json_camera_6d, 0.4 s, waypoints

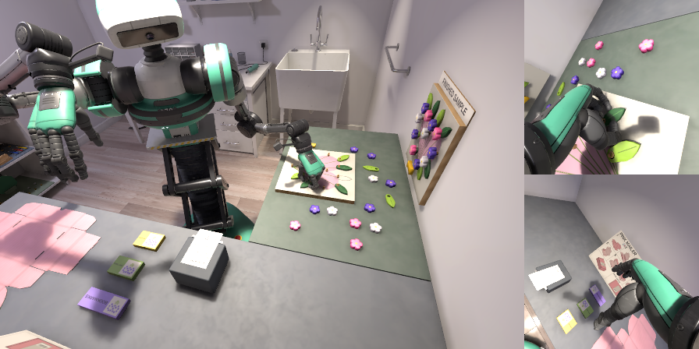R -360 -37 506, 7 76 65, 19 63 -75, 96, tips 15 -12 123, 21 106 124, 4 106 125, -13 107 122, -28 104 102. L 173 40 933, 0 71 70, -55 -59 60, 13, tips 17 -27 107, 18 -65 109, 7 -44 66, -10 -41 59, -21 -41 53. Base. Camera 667, -7 -76 -65
{"right": {"position": [-0.360, -0.037, 0.506], "rotation": [0.979, -0.174, 0.102, 0.190, 0.630, -0.753], "gripper": 0.096, "thumb": [0.015, -0.012, 0.123], "index": [0.021, 0.106, 0.124], "middle": [0.004, 0.106, 0.125], "ring": [-0.013, 0.107, 0.122], "little": [-0.028, 0.104, 0.102]}, "left": {"position": [0.173, 0.040, 0.933], "rotation": [-0.835, 0.389, -0.389, -0.551, -0.585, 0.596], "gripper": 0.013, "thumb": [0.017, -0.027, 0.107], "index": [0.018, -0.065, 0.109], "middle": [0.007, -0.044, 0.066], "ring": [-0.010, -0.041, 0.059], "little": [-0.021, -0.041, 0.053]}, "base": [0.000, 0.000, 0.000]}

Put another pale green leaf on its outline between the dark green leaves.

{"right": {"position": [-0.360, -0.038, 0.506], "rotation": [0.979, -0.175, 0.102, 0.191, 0.630, -0.753], "gripper": 0.096, "thumb": [0.015, -0.012, 0.123], "index": [0.021, 0.106, 0.124], "middle": [0.004, 0.106, 0.125], "ring": [-0.013, 0.107, 0.122], "little": [-0.028, 0.104, 0.102]}, "left": {"position": [0.173, 0.033, 0.926], "rotation": [-0.835, 0.389, -0.390, -0.551, -0.585, 0.596], "gripper": 0.017, "thumb": [0.017, -0.024, 0.106], "index": [0.018, -0.069, 0.109], "middle": [0.007, -0.044, 0.071], "ring": [-0.010, -0.041, 0.062], "little": [-0.020, -0.039, 0.056]}, "base": [0.000, 0.000, -0.001]}
